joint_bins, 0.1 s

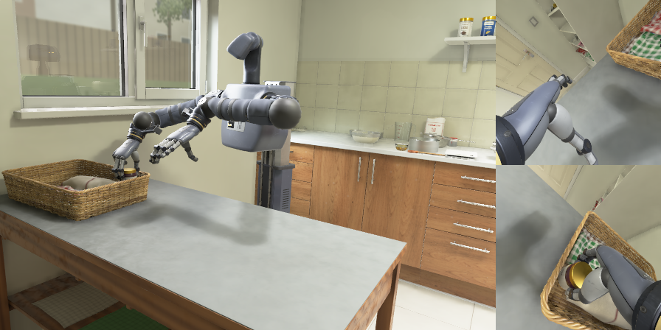R joints 66 40 -72 108 51 -75 46, 543 -109 110, -9 -3 -100, 94 33 -9, 51, tips 15 14 124, 24 79 125, 6 80 125, -10 42 56, -22 42 51. L joints 92 51 -92 131 49 -86 87, 490 163 202, 9 1 -100, -99 -10 -9, 96, tips 15 36 106, 21 -130 107, 4 -130 108, -13 -131 104, -30 -124 84. Torso joints 682. Base. Camera 1057 1263 463, -61 -77 -21, -79 62 4

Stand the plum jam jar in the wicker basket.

126 128 127 127 126 130 128 95 128 128 128 128 128 128 128 128 128 128 128 128 128 128 128 128 128 128 128 128 128 128 255 128 128 128 128 128 128 128 128 128 128 128 128 128 128 128 128 128 128 128
